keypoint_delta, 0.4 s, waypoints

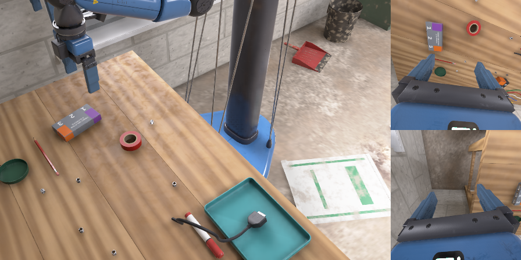R -505 644 1125, 0 100 0, 75 0 -67, 94. L -289 590 719, -4 100 -4, 69 0 -73, 94. Base. Camera 1683, -1 74 67, 100 1 0

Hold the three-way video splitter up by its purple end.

R518514479487499439511499543 L501608604454484450445484440 B500500500
